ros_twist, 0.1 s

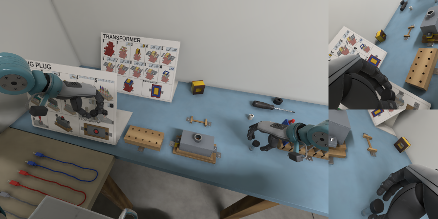R 498 -251 60, 0 0 -100, 77 64 0, 37, tips 15 21 124, 24 73 125, 6 73 125. L 378 335 198, 0 0 -100, -87 50 0, 18, tips 15 -29 124, 24 -62 125, 6 -61 125. Base. Head 15 48. Camera 120 21 577, 65 17 -74, 26 -97 0

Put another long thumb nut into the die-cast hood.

right_twist: {linear: {x: 0.003, y: -0.007, z: -0.008}, angular: {x: 0.00, y: 0.00, z: 0.00}}
right_gripper: {position: 0.038}
right_thumb: {thumb_x: 0.000, thumb_y: 0.000, thumb_z: 0.000}
right_index: {index_x: 0.000, index_y: 0.000, index_z: 0.000}
right_middle: {middle_x: 0.000, middle_y: 0.000, middle_z: 0.000}
left_twist: {linear: {x: 0.000, y: 0.000, z: 0.000}, angular: {x: 0.00, y: 0.00, z: 0.00}}
left_gripper: {position: 0.003}
left_thumb: {thumb_x: 0.000, thumb_y: 0.000, thumb_z: 0.000}
left_index: {index_x: 0.000, index_y: 0.000, index_z: 0.000}
left_middle: {middle_x: 0.000, middle_y: 0.000, middle_z: 0.000}
cmd_vel: {linear: {x: 0.000, y: 0.000}, angular: {z: 0.00}}
head: {pan: 0.00, tilt: 0.00}
